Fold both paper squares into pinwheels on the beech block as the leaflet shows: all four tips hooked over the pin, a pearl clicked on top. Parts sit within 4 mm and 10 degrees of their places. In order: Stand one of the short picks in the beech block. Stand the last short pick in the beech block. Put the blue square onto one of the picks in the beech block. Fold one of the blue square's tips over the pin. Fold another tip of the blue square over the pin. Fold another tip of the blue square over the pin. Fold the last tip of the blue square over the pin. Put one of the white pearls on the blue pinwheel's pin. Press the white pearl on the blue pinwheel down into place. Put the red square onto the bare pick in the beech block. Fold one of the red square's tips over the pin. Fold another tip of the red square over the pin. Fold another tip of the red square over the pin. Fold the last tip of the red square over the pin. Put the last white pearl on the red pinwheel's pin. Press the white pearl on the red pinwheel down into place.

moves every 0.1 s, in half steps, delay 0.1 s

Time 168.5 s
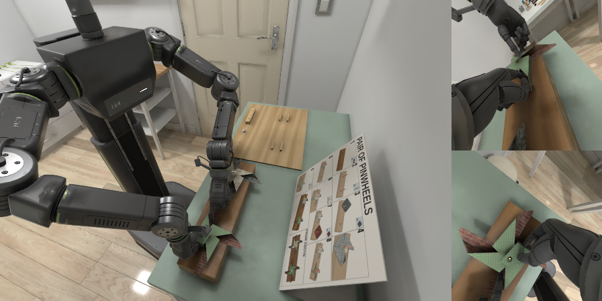C542 R470652318532576557462565434008t512525605i513554605m505537563r492534555l482533550e400565308 L482658349500600495506505600000t528435580i524408602m505466554r492468549l482469546e492595446

R495506495
R497502497495500503500
hold
Rt500502499
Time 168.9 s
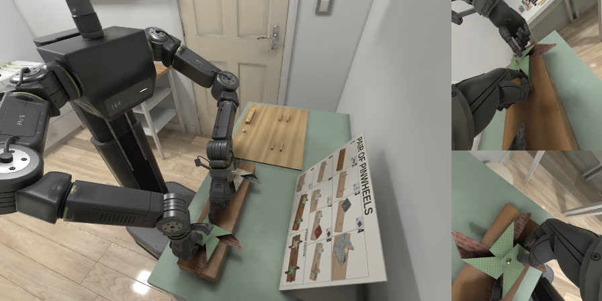C542 R469653317529580552460560430010t512523605i513554605m505537563r492534555l482533550e401565309 L482658349500600495506505600000t528435580i524408602m505466554r492468549l482469546e492595446

hold
Rt501503499
Li500507502
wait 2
R496498501t501501500i500502500 L499492504
R491494496 L499480506
R485486487502500500500 L504464509
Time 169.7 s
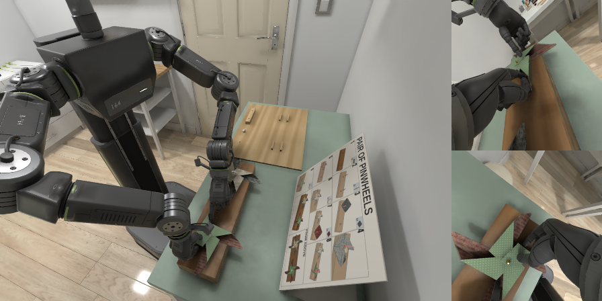C542 R469653317529580552460560430010t513524604i513555605m505537563r492534555l482533550e401564308 L482657349500600496506504600000t528435580i524411603m505466554r492468549l482469546e492594446

R475476479t500501500 L508450517i499500500
R453470484t500499500 L512440528i500495498
R431468493 L516436535i500494498
R418468500 L519444541e525464538
